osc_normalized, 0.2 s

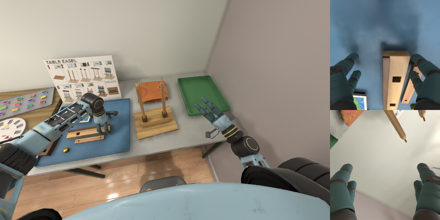R 406 -242 250, 91 40 14, -37 61 70, 112, tips 19 -66 131, 19 66 131, -19 66 131, -19 -66 131. L 512 295 29, 0 14 -99, -100 -3 -1, 95, tips 18 56 131, 19 -55 132, -19 -56 131, -19 56 131. Base. Camera 125 -12 637, 58 -10 -81, -17 -99 0

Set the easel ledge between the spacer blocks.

[0.000, 0.000, 0.000, 0.000, 0.000, 0.000, -1.00, 0.000, 0.000, 0.000, 0.000, 0.000, 0.000, 0.000, 0.000, 0.000, 0.000, 0.000, 0.000, 0.013, 0.001, -0.020, 0.000, 0.000, 0.000, -0.71, 0.000, 0.000, 0.000, 0.000, 0.000, 0.000, 0.000, 0.000, 0.000, 0.000, 0.000, 0.000, 0.000, 0.000, 0.000]
